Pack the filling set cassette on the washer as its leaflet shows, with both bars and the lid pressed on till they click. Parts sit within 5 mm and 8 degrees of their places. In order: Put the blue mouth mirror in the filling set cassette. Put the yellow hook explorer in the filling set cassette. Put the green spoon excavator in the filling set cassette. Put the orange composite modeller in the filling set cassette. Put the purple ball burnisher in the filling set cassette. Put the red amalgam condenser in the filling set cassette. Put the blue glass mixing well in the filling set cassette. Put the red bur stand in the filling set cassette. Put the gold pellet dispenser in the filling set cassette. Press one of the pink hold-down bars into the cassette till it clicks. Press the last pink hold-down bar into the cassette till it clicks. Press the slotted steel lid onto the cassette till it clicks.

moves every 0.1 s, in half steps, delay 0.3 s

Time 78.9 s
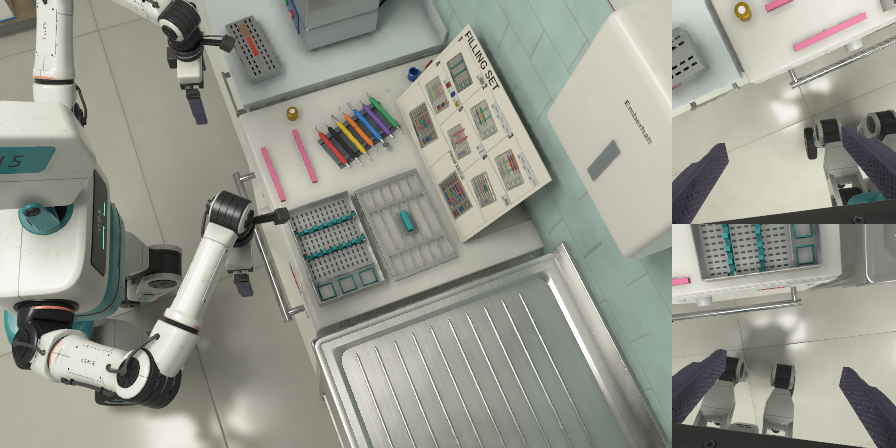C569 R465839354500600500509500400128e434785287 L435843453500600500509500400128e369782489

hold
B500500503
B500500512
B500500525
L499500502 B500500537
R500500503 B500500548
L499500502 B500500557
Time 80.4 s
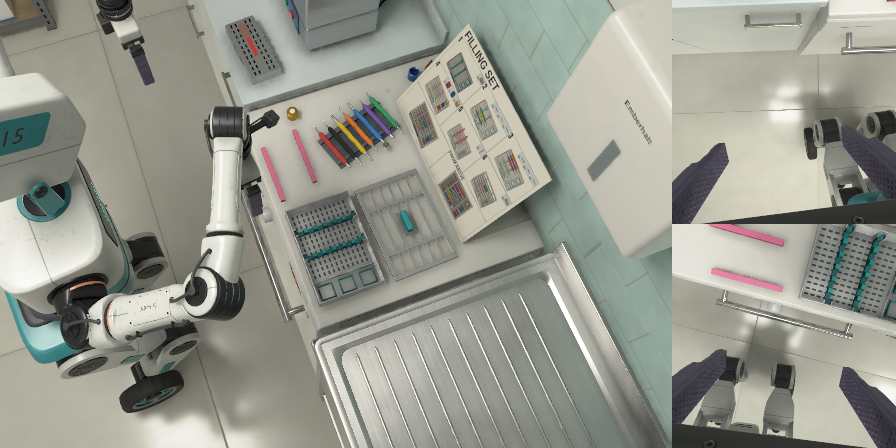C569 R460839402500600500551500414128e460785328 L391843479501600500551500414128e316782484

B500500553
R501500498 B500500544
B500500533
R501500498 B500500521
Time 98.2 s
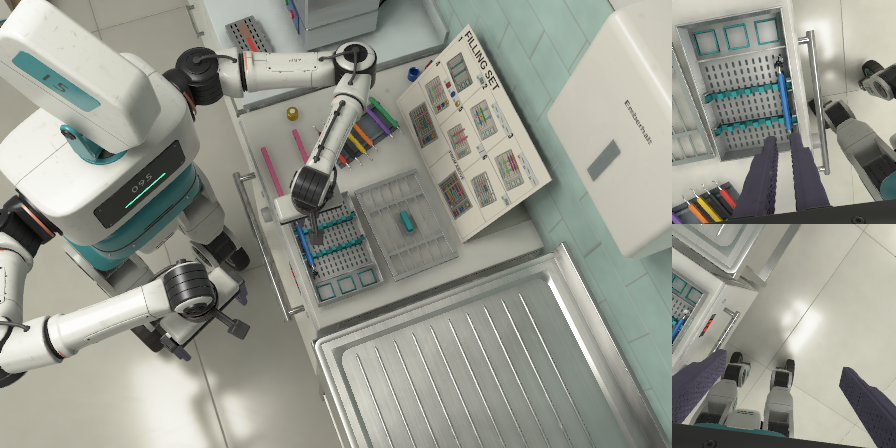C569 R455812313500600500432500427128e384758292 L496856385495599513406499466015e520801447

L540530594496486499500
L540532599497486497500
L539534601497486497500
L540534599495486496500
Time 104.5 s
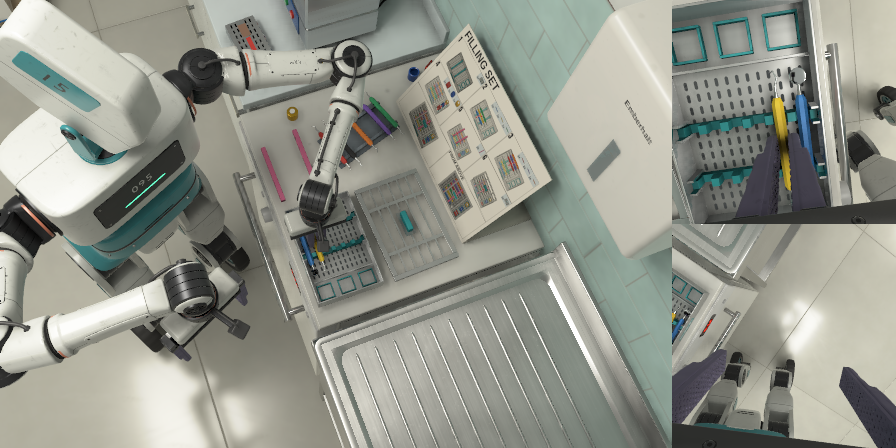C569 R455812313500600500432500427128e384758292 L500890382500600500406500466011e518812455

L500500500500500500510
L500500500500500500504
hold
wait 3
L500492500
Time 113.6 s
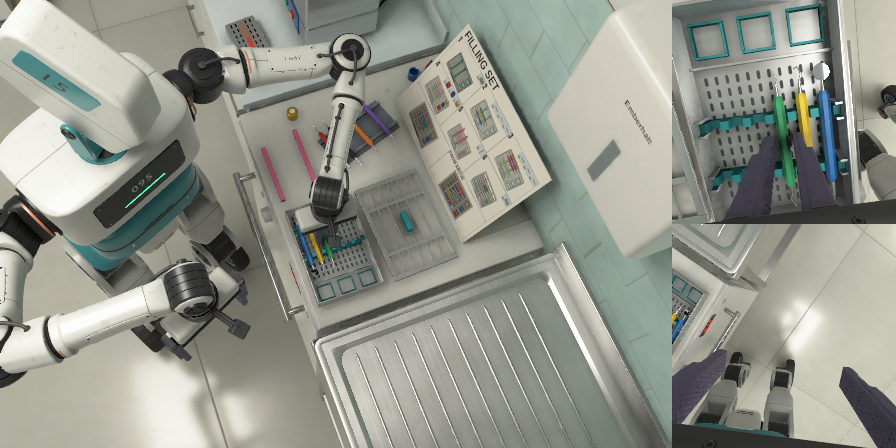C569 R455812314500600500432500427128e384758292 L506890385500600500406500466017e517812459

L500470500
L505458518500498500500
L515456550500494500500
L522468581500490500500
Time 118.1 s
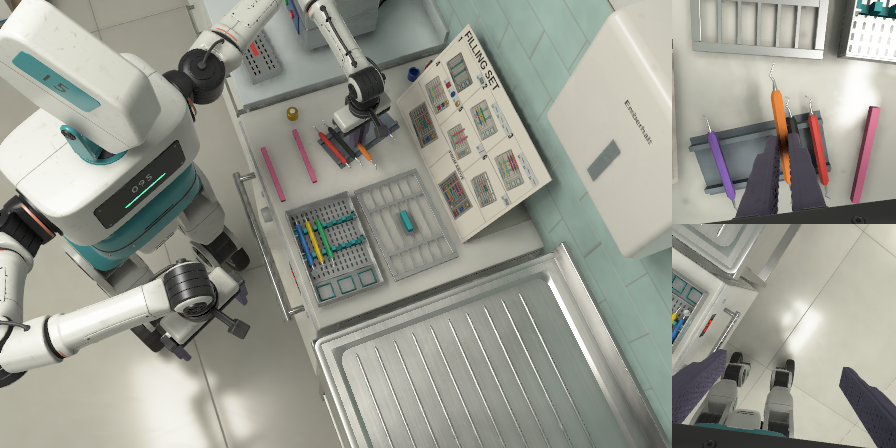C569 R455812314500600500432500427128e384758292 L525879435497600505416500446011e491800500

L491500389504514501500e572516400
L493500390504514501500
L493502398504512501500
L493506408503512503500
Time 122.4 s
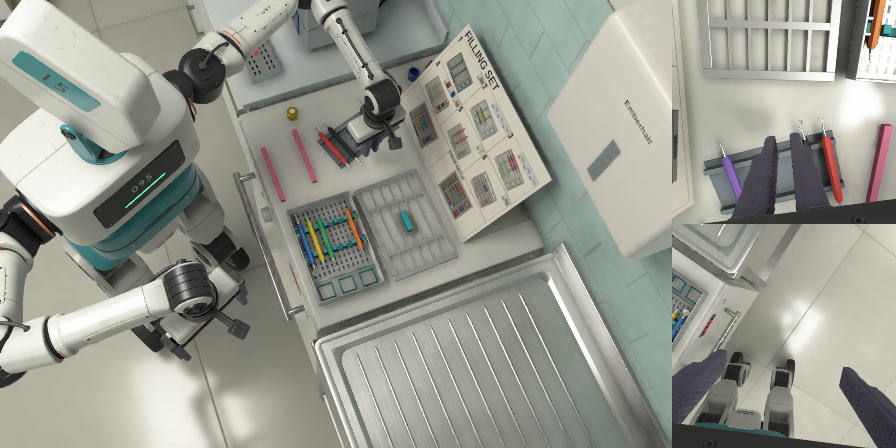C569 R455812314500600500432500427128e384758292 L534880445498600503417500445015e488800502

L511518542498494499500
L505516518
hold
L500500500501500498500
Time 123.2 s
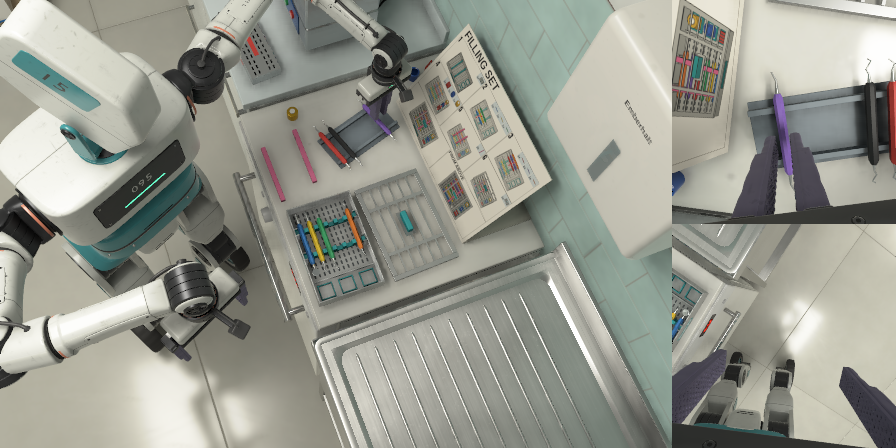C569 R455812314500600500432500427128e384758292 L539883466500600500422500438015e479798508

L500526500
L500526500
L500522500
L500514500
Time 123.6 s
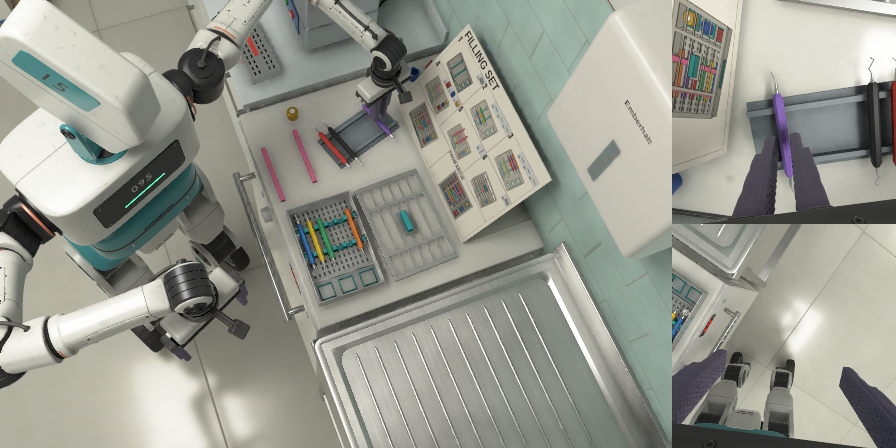C569 R455812314500600500432500427128e384758292 L539886466500600500422500438015e480798507

L500508500
hold
hold
hold
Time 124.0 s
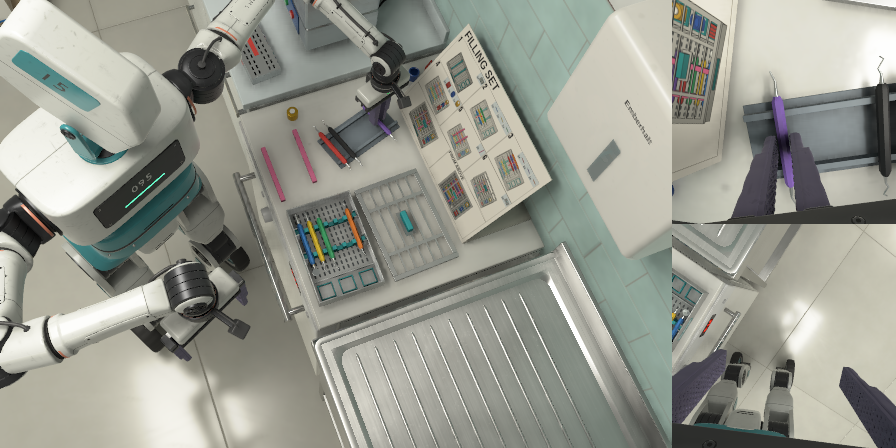C569 R455812314500600500432500427128e384758292 L539890466500600500422500438015e481798507

L500500500500500500485
hold
hold
hold
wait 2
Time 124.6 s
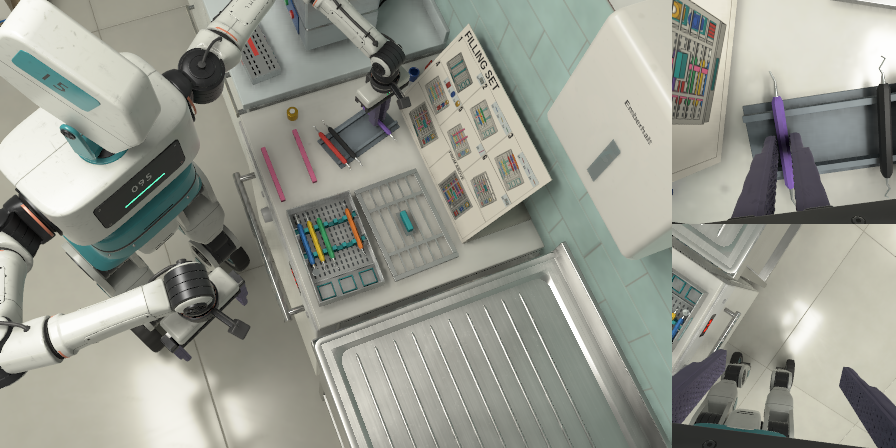C569 R455812314500600500432500427128e384758292 L539890466500600500422500438011e481798507

L500488500
L500468500
L495452482500502500500
L485446450500506500500
L476458418500510500500
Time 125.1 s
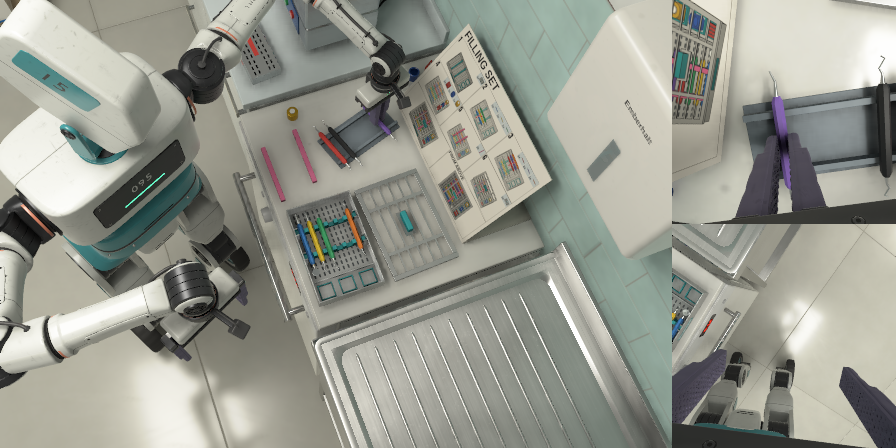C569 R455812314500600500432500427128e384758292 L539888466500600500422500438011e480798507

L469480393500514500500
L465496382500514500500
L464502380500514500500
L462502379499514502500
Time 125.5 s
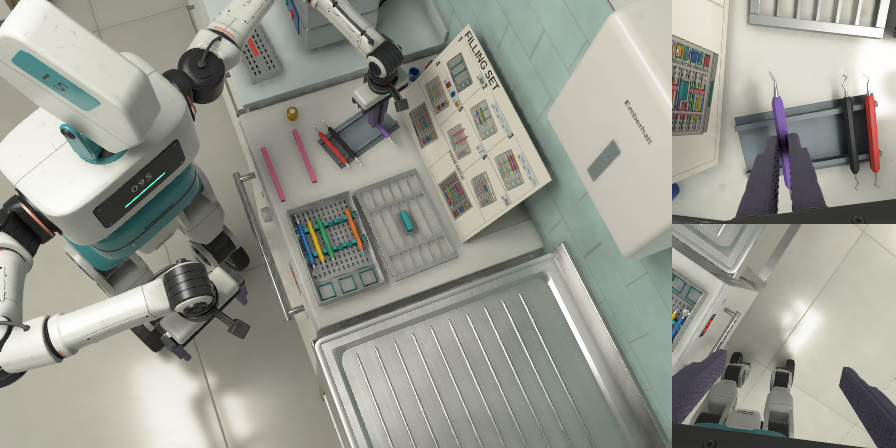C569 R455812314500600500432500427128e384758292 L536879453501600500418501442011e485799504

L464500378499516502500
L465500379499516502500
L465500379500514500500
L465502382500514500500e562518400
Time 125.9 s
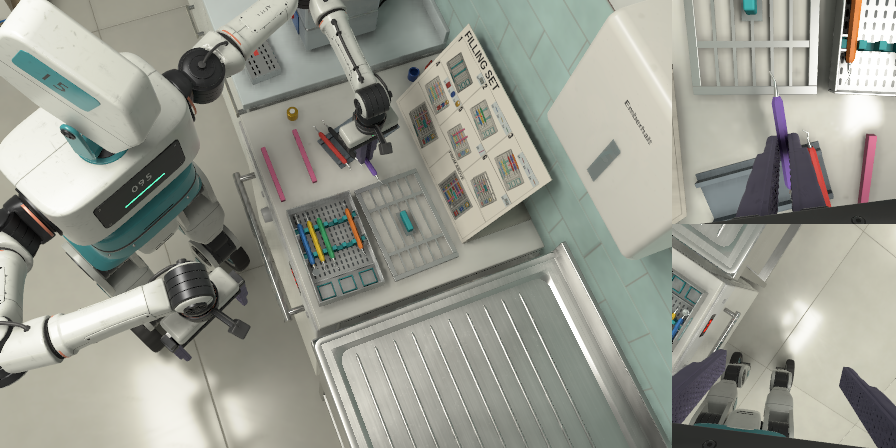C569 R455812314500600500432500427128e384758292 L528879426500600501412501452011e500803492

L467506386500514500500
L473512410499512502500
L482524447497506500500
L493526478
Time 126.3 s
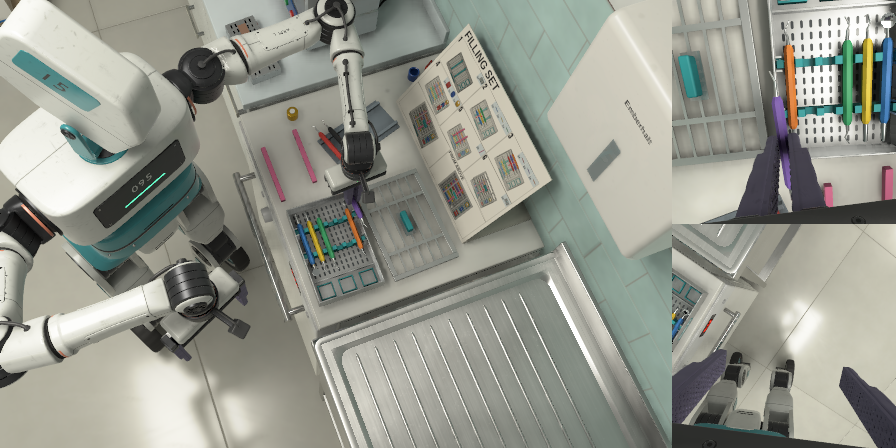C569 R455812314500600500432500427128e384758292 L521879399500600501408501462011e513807470

L498514493
hold
hold
hold
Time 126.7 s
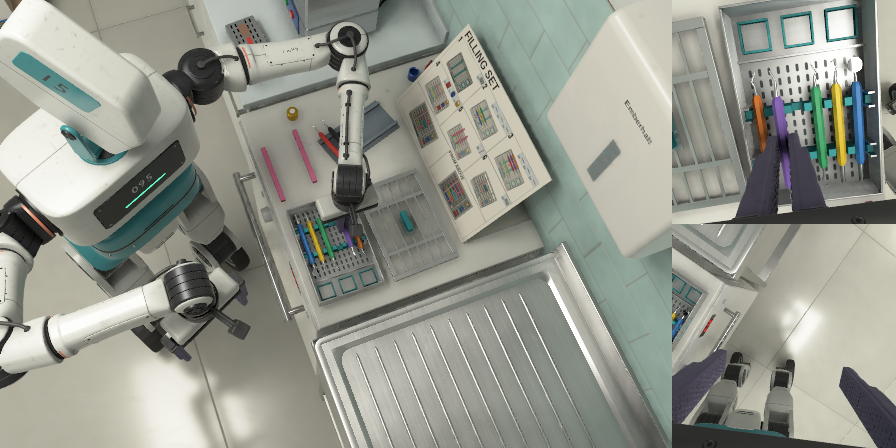C569 R455812314500600500432500427128e384758292 L517884389500600501406500466011e516810463

L505502504500502500500
L507506504502504501500
L506512502
L502516501500500500500
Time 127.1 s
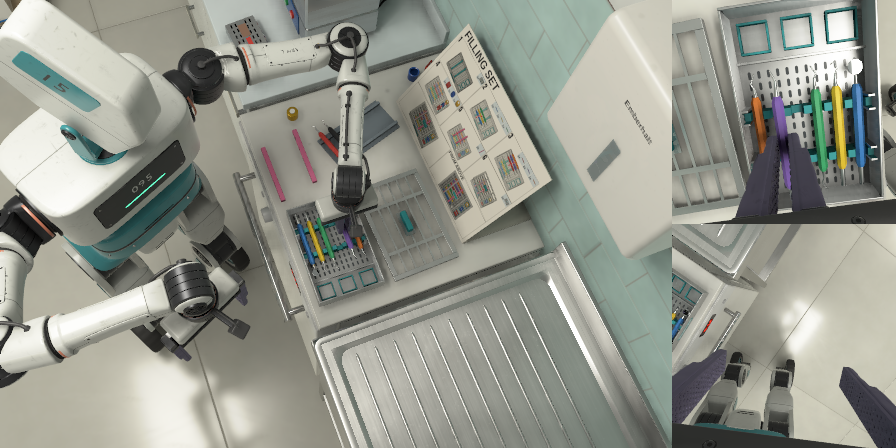C569 R455812314500600500432500427128e384758292 L518884389500600500406500466011e516810464

L500518500
L500518500
L500516500
L500514500
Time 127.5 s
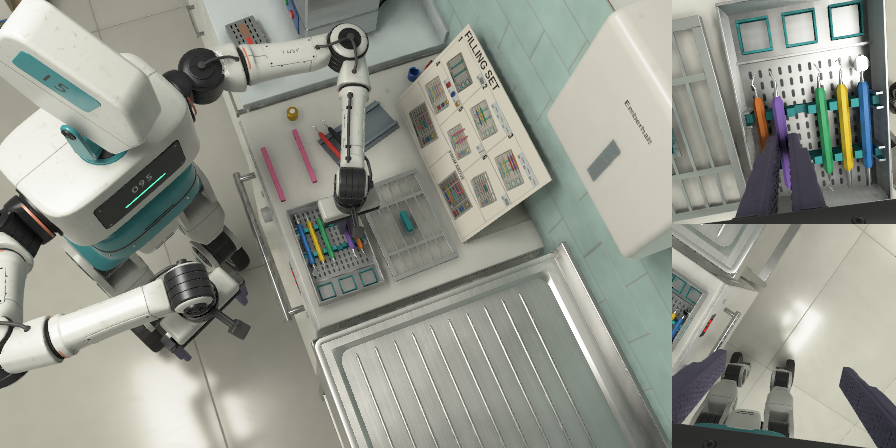C569 R455812314500600500432500427128e384758292 L518887389500600501406500467011e516811464

L500508500
hold
hold
L500500500500500500510
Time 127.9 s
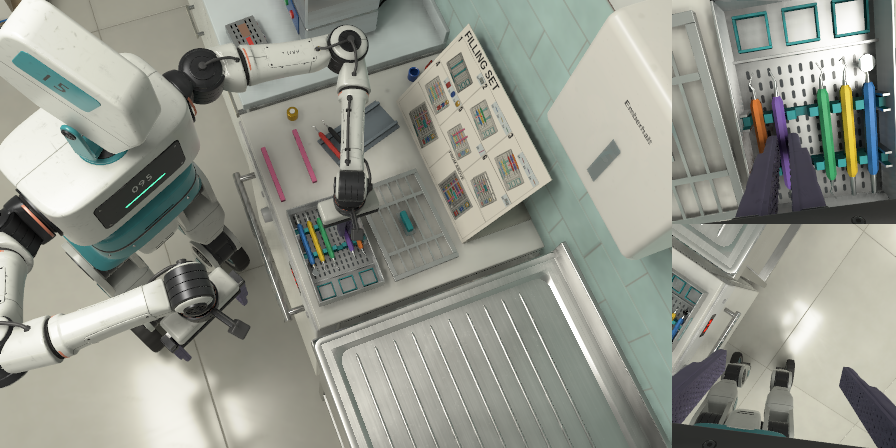C569 R455812314500600500432500427128e384758292 L518890389500600501406500467011e516812463

L500500500500500500504
hold
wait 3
L500498500
L500484500
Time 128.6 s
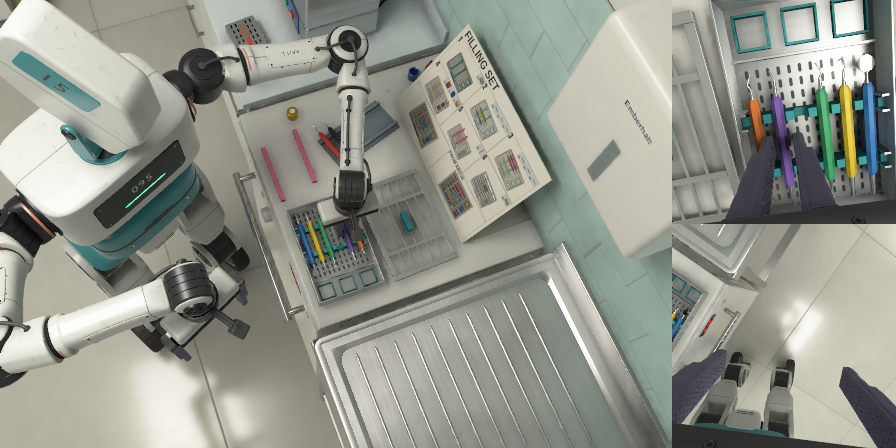C569 R455812314500600500432500427128e384758292 L518890389500600501406500467015e516812463

L502466504
L497456527500496500500
L493456553500490500500
L491472580500486500500
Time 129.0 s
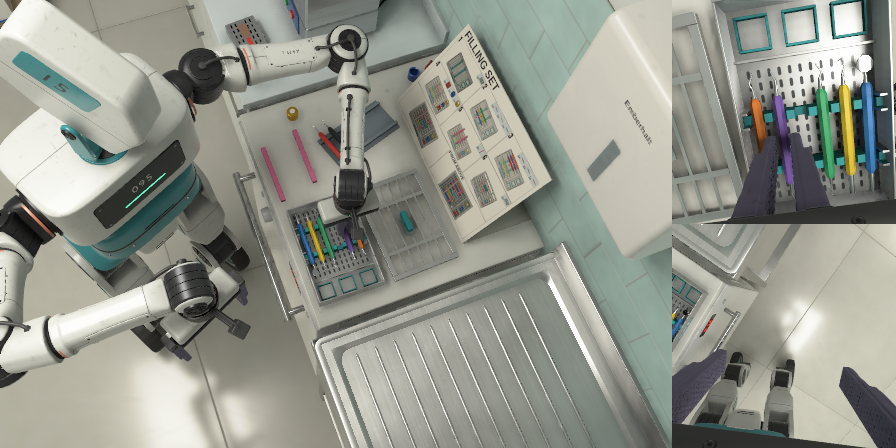C569 R455812314500600500432500427128e384758292 L518885390500600501406500467015e515811464

L488492601500484500500
L486500610502482501500
L487500611502482501500
L487498609500482500500
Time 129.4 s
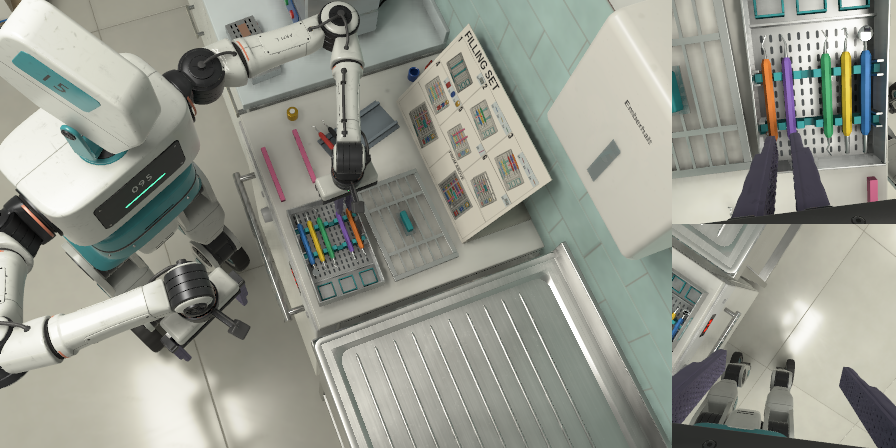C569 R455812314500600500432500427128e384758292 L516880406500600500409500458015e508806481

L487500609500482500500
L488502604502482501500e410478572
L489504591500484503500
L493512563502490501500
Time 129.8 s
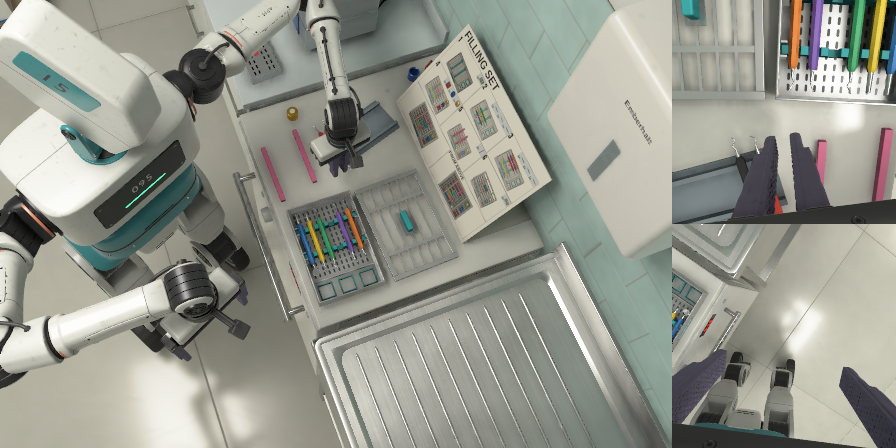C569 R455812314500600500432500427128e384758292 L513880434501600500417500444015e489800501

L495518536502494501500
L499512513
L500504506
hold
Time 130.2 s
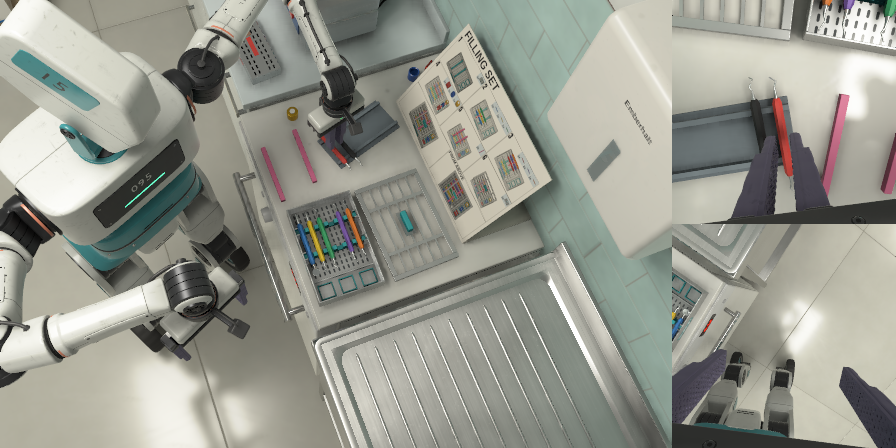C569 R455812314500600500432500427128e384758292 L511882445500600500421499439015e476797509

hold
L500512497501498498500
L498524496
L498528496
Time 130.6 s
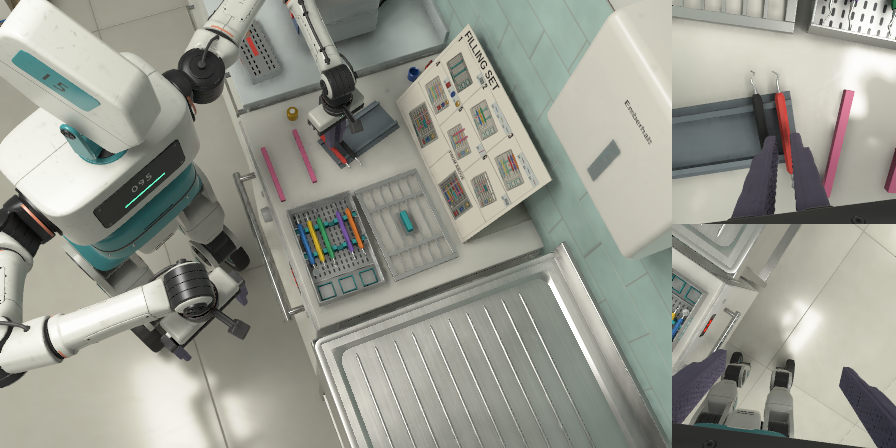C569 R455812314500600500432500427128e384758292 L511883446499600500421499438015e476797509

L500526500
L500520500
L500516500
hold
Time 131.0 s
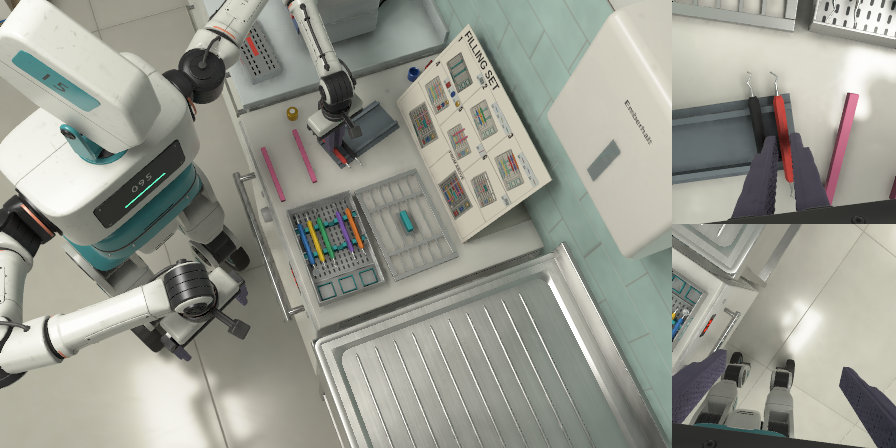C569 R455812314500600500432500427128e384758292 L511888445500600500422500438015e478797508

L500502500
hold
hold
L500500500500500500485
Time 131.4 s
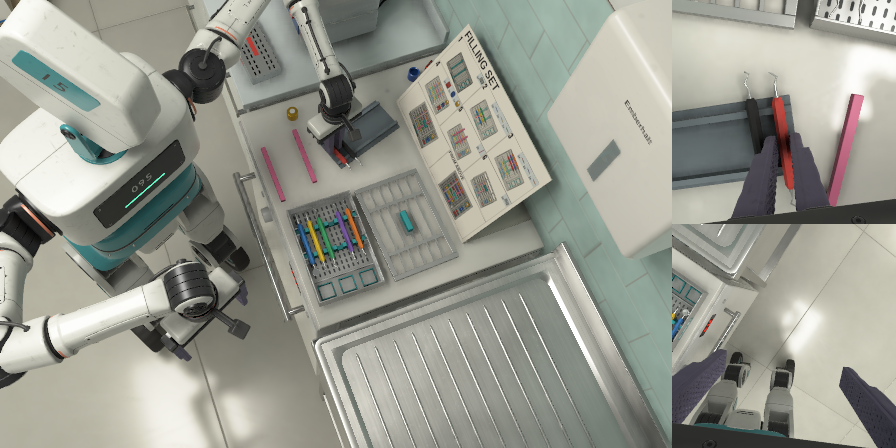C569 R455812314500600500432500427128e384758292 L511890445500600500422500438015e479797508

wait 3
L500490500
L500472500
L499456486500502500500
L500444460500506500500
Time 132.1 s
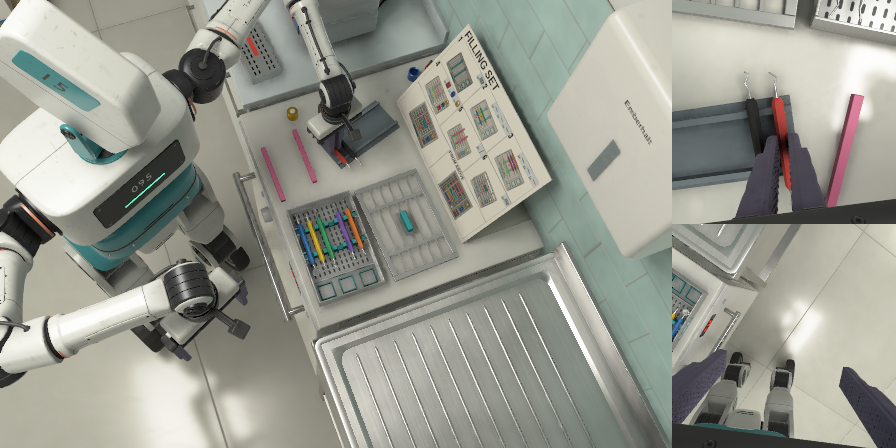C569 R455812314500600500432500427128e384758292 L511890445500600500422500438011e479797508

L503454430500512500500
L502480403502516501500
L503498388502518501500
L504500384500518500500
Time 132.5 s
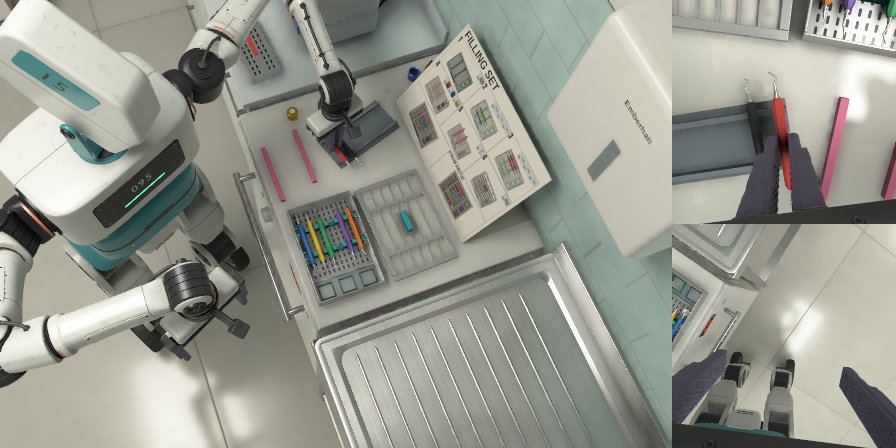C569 R455812314500600500432500427128e384758292 L511880439501600500420501440011e483798505

L502500382498520499500
L501500384498520499500
L501502387498518499500
L502506392497516500500e547514395
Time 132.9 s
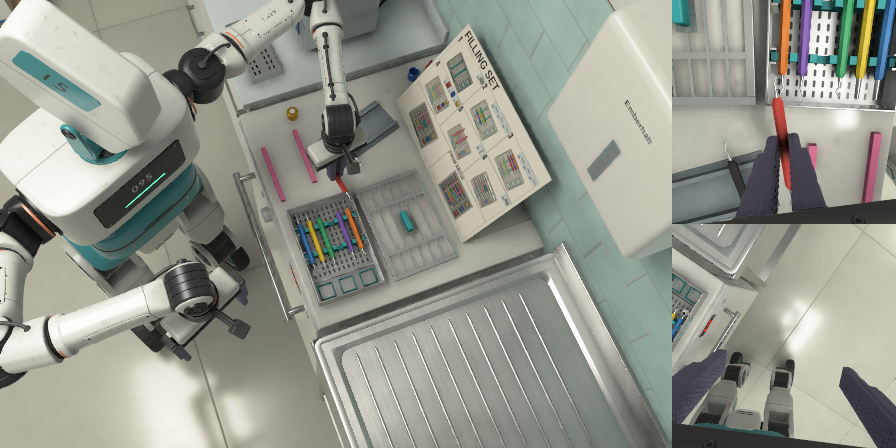C569 R455812314500600500432500427128e384758292 L512879415500600501412501452011e505805485

L502514416497514500500
L501524453498508499500
L502524483
L500512497
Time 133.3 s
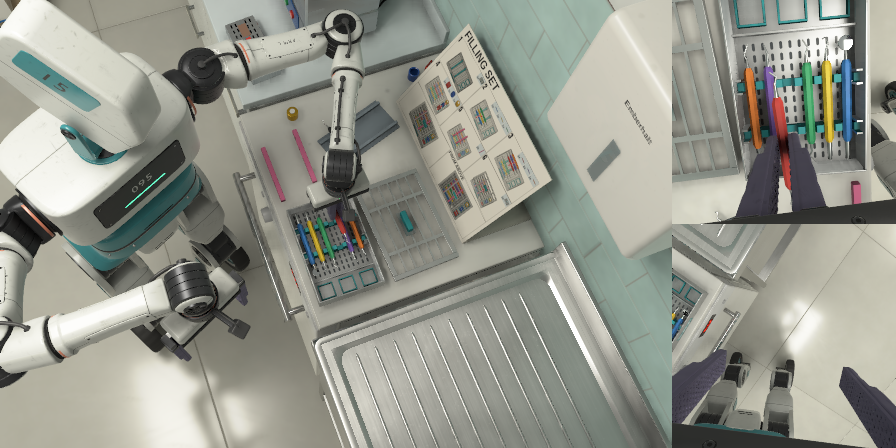C569 R455812313500600500432500427128e384758292 L513880391500600501407500464011e516809464

hold
L500500500
hold
L500506500500502500500
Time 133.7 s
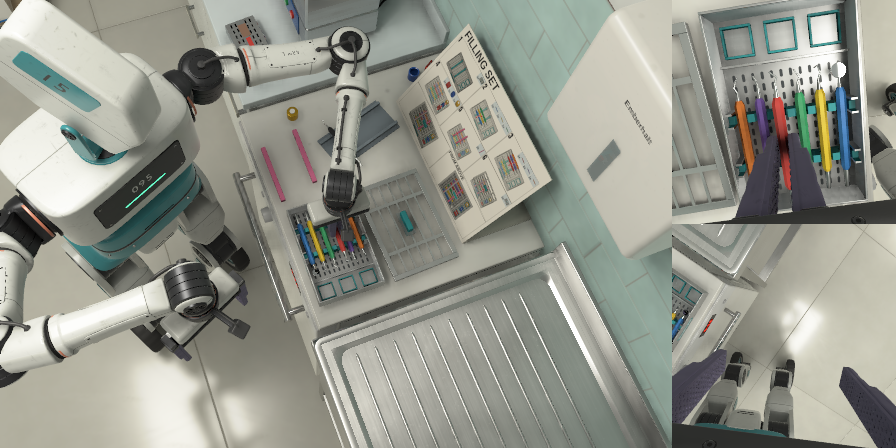C569 R455812314500600500432500427128e384758292 L513884387500600501406501466011e516810461

L499514502499502502500
L500520503
L500522503
L500520500
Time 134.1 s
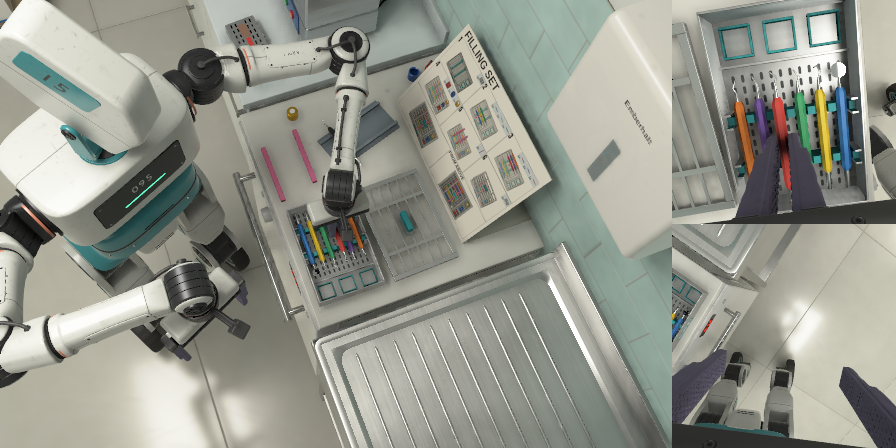C569 R455812314500600500432500427128e384758292 L513885387500600500406500467011e516810461

L498516499
L500510500
L500504500
hold
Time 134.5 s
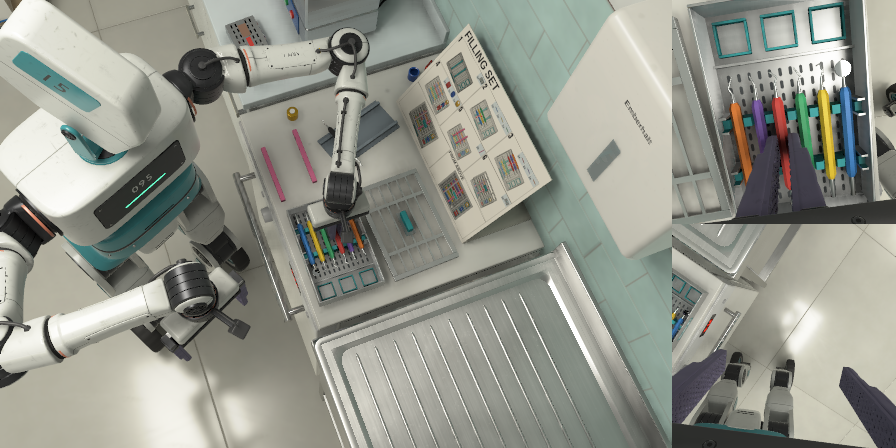C569 R455812314500600500432500427128e384758292 L513889387500600500406500467011e516812461

hold
L500500500502502501510
L500500500502502501504
L500500500500500500500
hold
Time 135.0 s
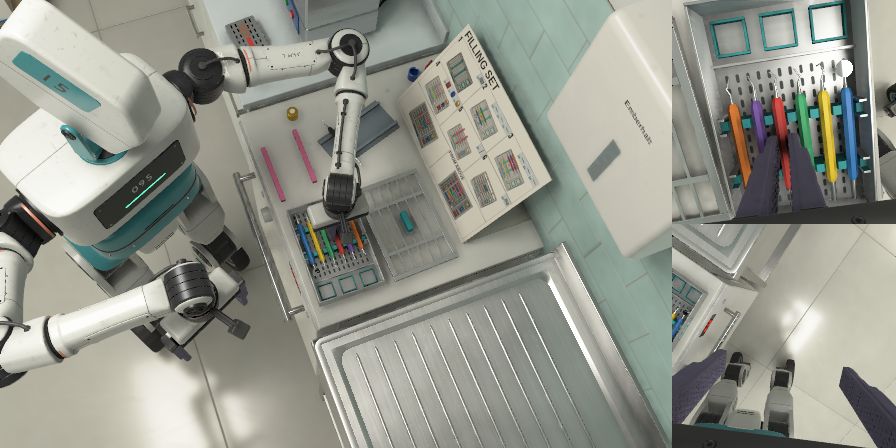C569 R455812314500600500432500427128e384758292 L513890387499600500406500467011e516812461

hold
hold
L500494500
L500484500
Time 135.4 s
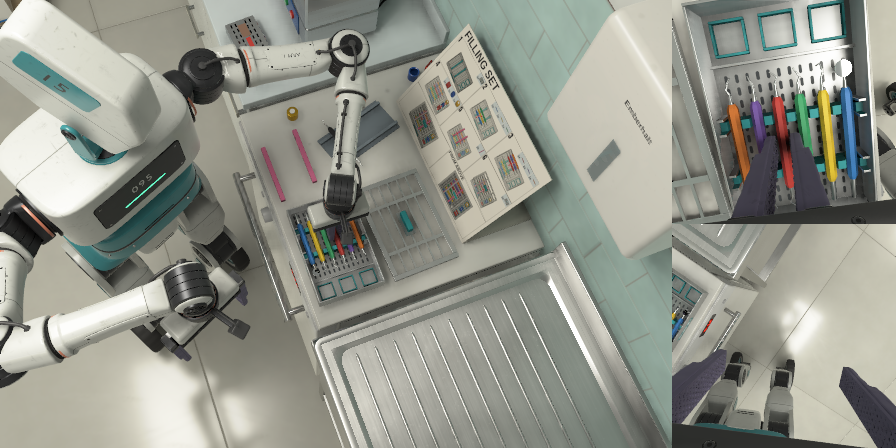C569 R455812314500600500432500427128e384758292 L513890387499600500406500467015e516812461

L500478500
L500476500
L500482500
L500492500
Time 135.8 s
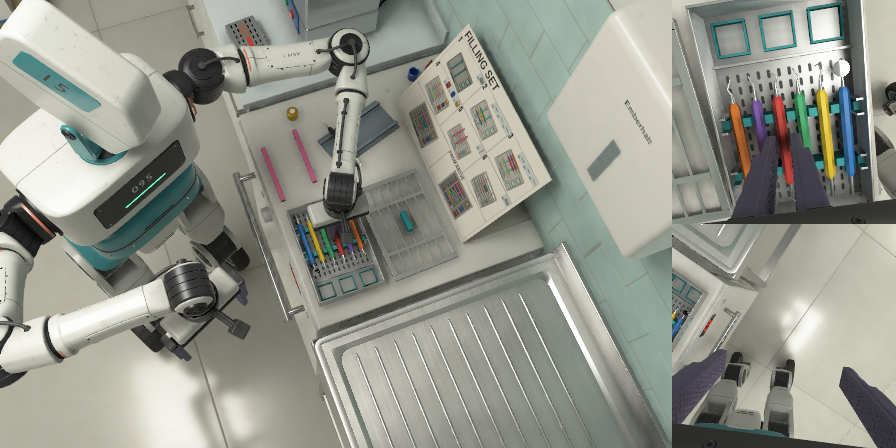C569 R455812314500600500432500427128e384758292 L513887387499600500406500467015e516811461

hold
hold
L505486510500500500527
L509472526
L518476558498500499500
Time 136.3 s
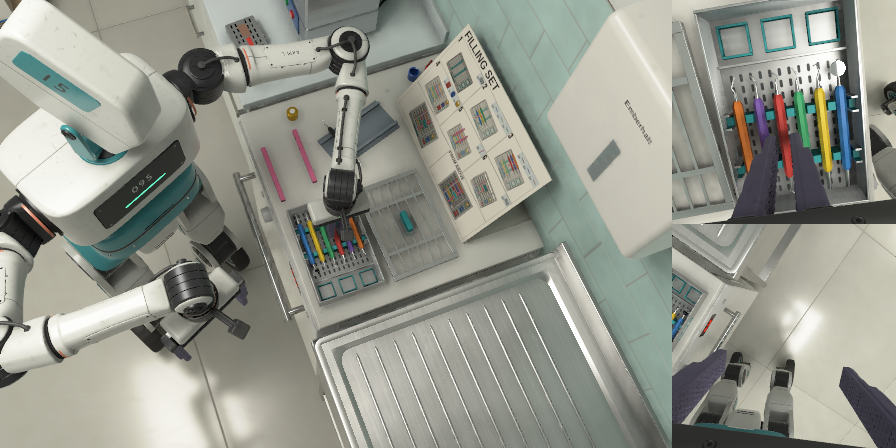C569 R455812314500600500432500427128e384758292 L513885387499600500406500467015e516811462

L530488587497500500500
L537496607497500500500
L537498612
L537498612498498499500
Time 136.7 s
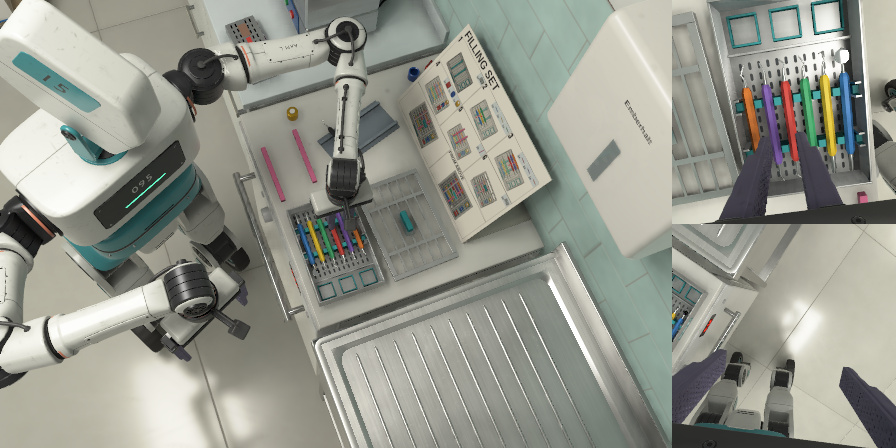C569 R455812313500600500432500427128e384758292 L516880396500600500406500467042e511807475

L537498612
L538498614498500499500
L538498614497500500500
L538500614498500499500e434488551
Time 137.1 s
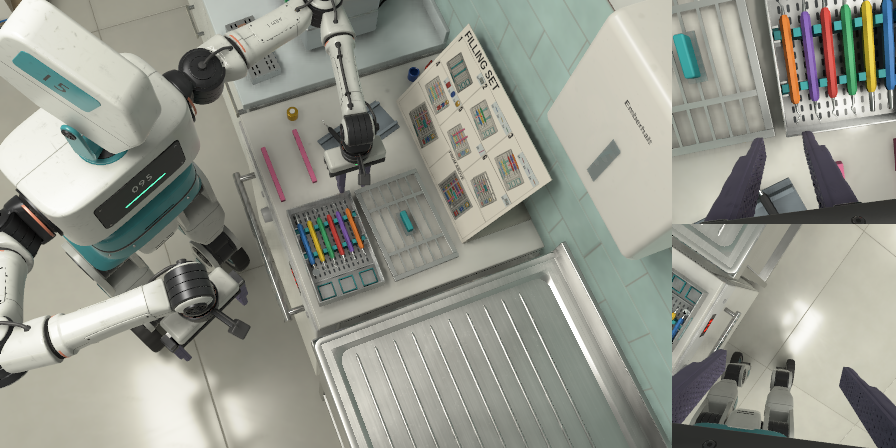C569 R455812314500600500432500427128e384758292 L524880421500600497406500466042e496802495

L537500612498500499500e437490541
L537498612498500499500e445488532
L537498615498500499500e455492524
L540498612
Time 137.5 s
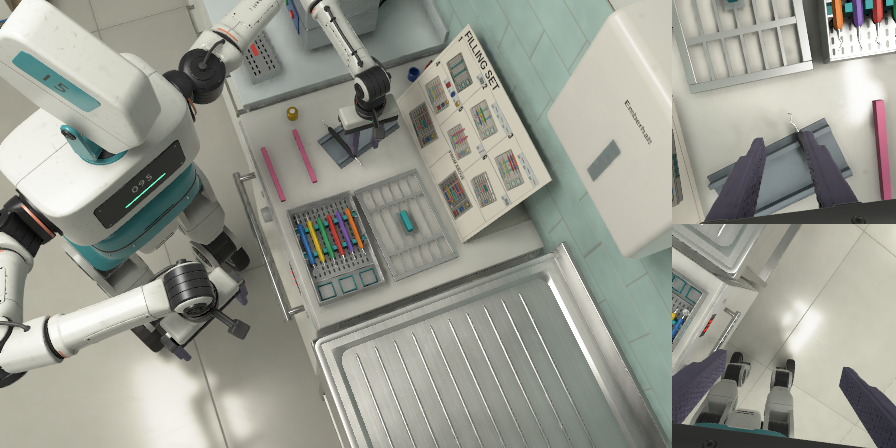C569 R455812314500600500432500427128e384758292 L533879449501600495406499467042e481798506

L538500611498500499500
L541500605
L546500599498498499500
L555500586
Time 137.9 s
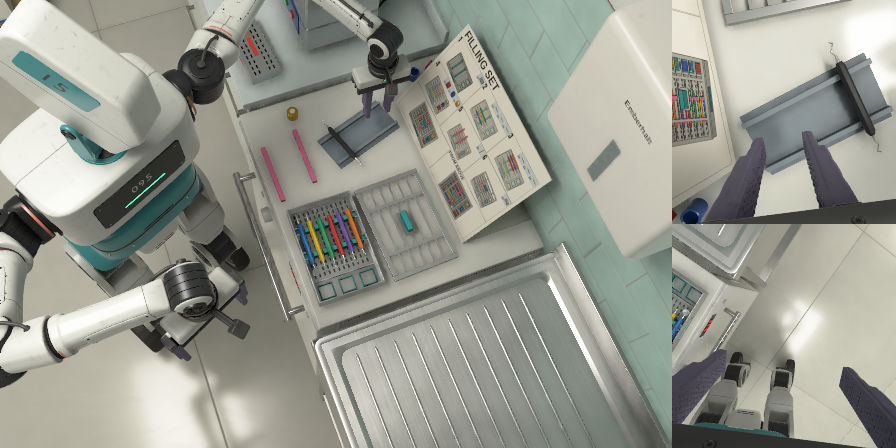C569 R455812314500600500432500427128e384758292 L540879471501600493406499467042e473797510

L564502570500500497500
L570504551498500496500
L569508534497498497500
L554514523
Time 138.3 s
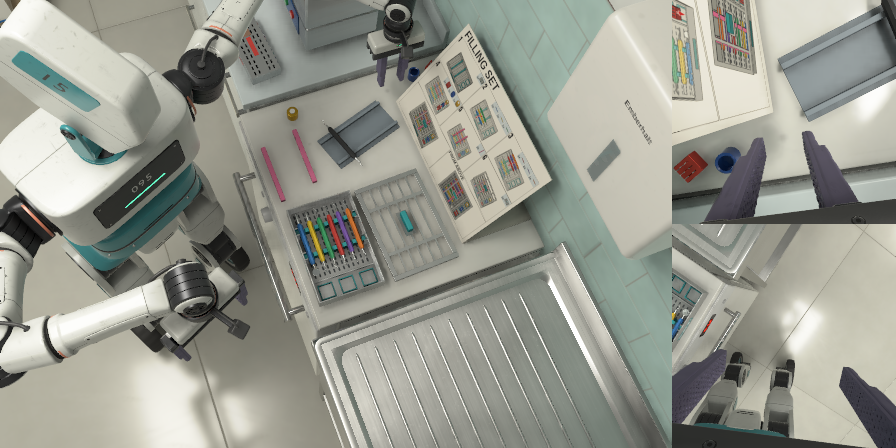C569 R455812314500600500432500427128e384758292 L551879492502600491406499466042e478798508

L536518516500500497500
L519512509
hold
hold
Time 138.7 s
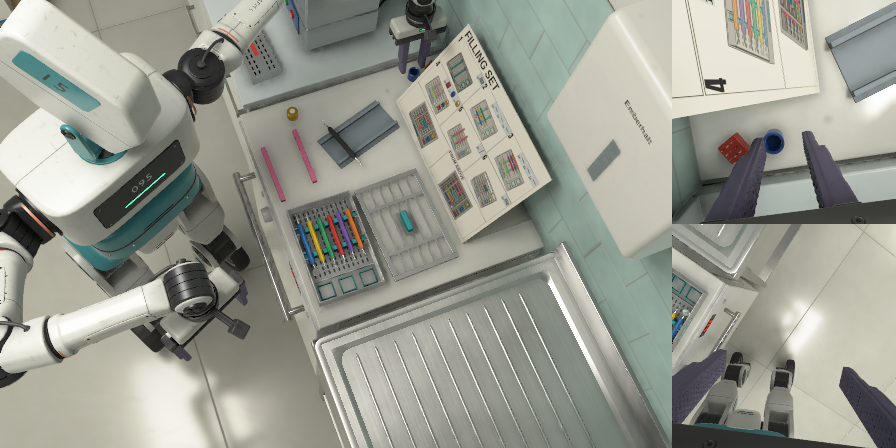C569 R455812314500600500432500427128e384758292 L564881500503599489406499465042e488801502

hold
L500504503500498500500
L499508504
L499514504
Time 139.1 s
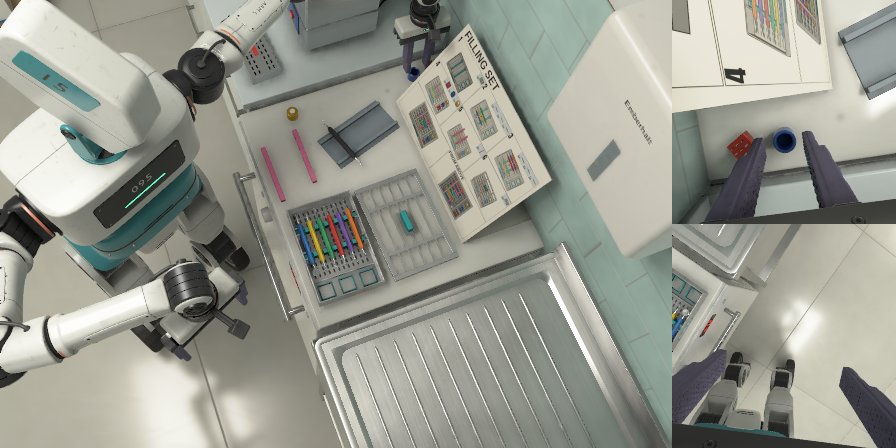C569 R455812314500600500432500427128e384758292 L565882500504599489406500465042e489801502

L499520502498500499500
L500526500
L500528500
L500524500
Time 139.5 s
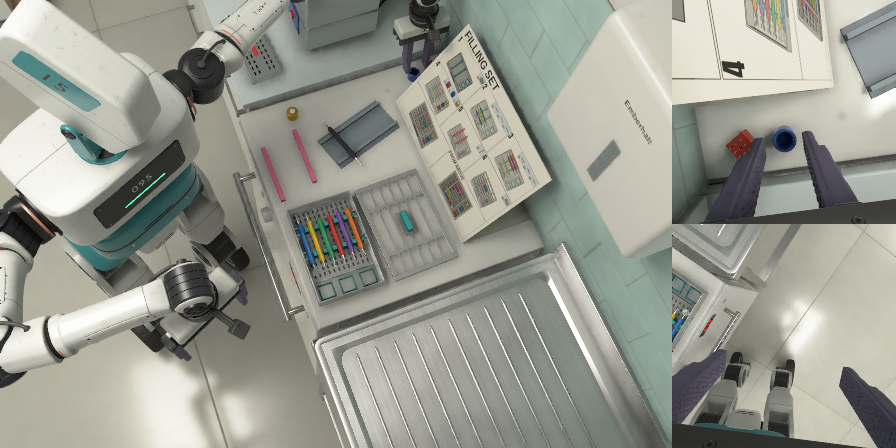C569 R455812314500600500432500427128e384758292 L565885501504599489406500465042e489801501

L500516500
L500508500
hold
hold
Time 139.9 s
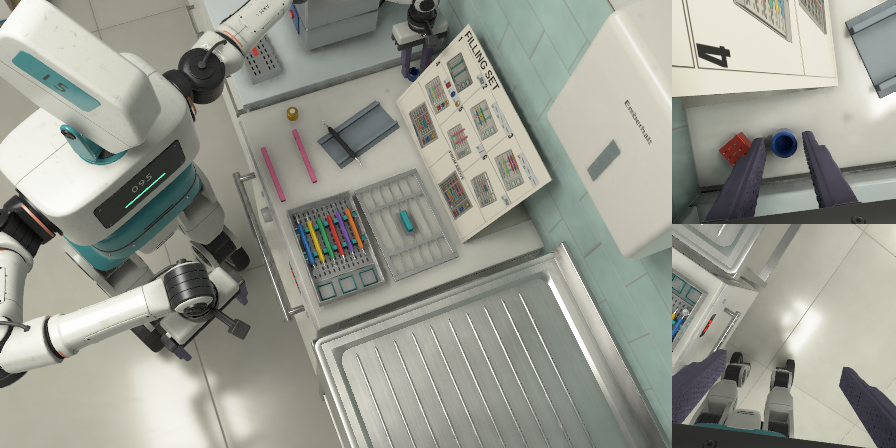C569 R455812314500600500432500427128e384758292 L565890501504599488406500465042e490801500

L500500500500500500460
L500500500500500500460
L500500500500500500460
L500500500500500500464
hold
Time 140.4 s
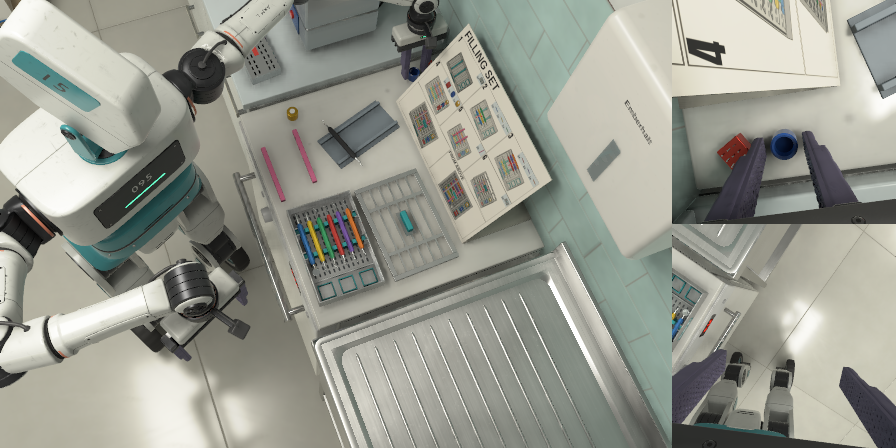C569 R455812314500600500432500427128e384758292 L565891501504599488406500465036e490801500

hold
L500498500
L500484500
L497466497
L488454492502500501500e476498519
L476450485
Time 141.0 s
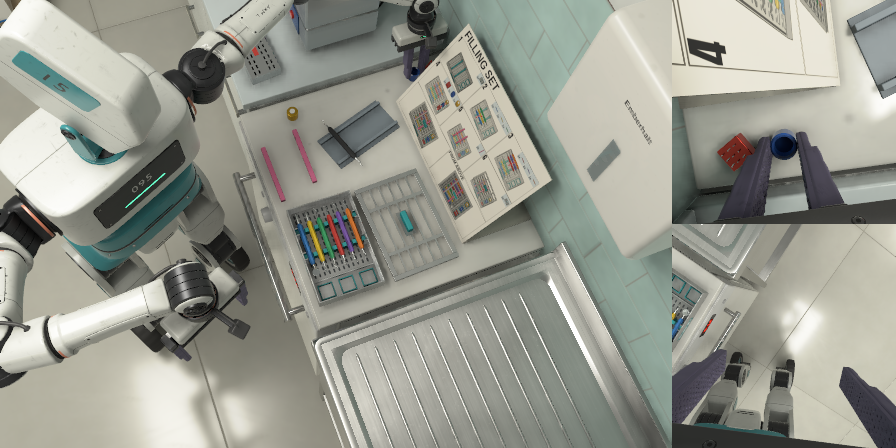C569 R455812314500600500432500427128e384758292 L565889501504599488406500465029e490801501

L457454476502500501500
L440464466503502503500
L436474446
L443482426
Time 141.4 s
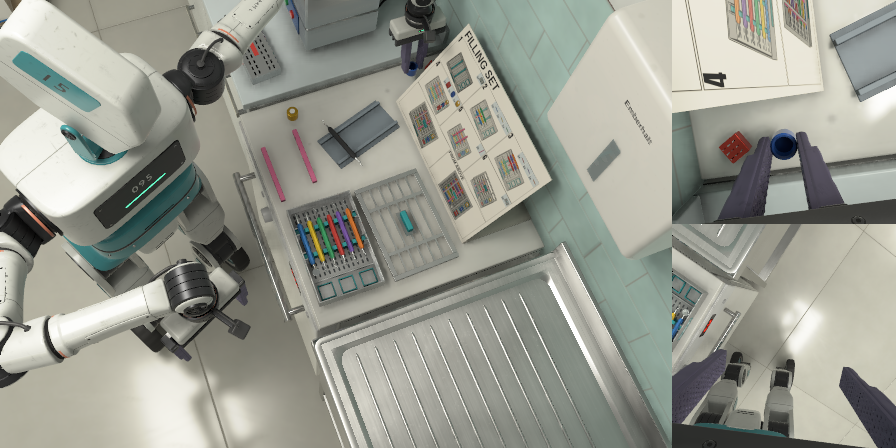C569 R455812314500600500432500427128e384758292 L558878497504599490406500465029e482800506

L456490408497500503500
L465496395495500503500
L470500386493502505500e517510493
L473502383493502505500
